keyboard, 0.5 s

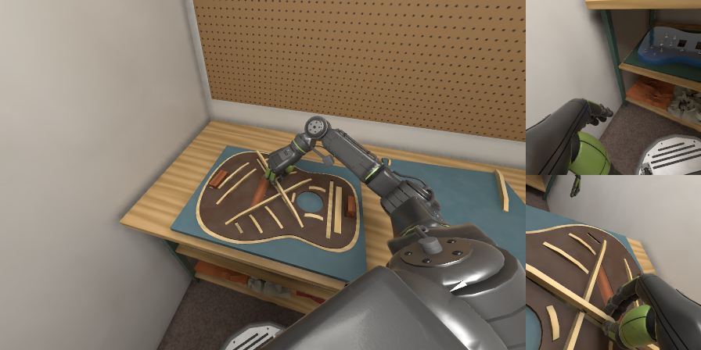R 50 507 467, -12 99 11, -92 -6 -39, 4, tips 15 38 124, 23 57 125, 6 57 125, -10 42 57, -22 41 52. L -254 660 -76, 37 92 11, 59 -14 -80, 96, tips 15 12 123, 21 -106 124, 4 -106 125, -13 -107 122, -28 -104 102. Base. Head -29 46. Camera 1433, 0 72 70, 100 0 0

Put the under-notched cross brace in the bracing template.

R> a1 f4 k2 l1 x4
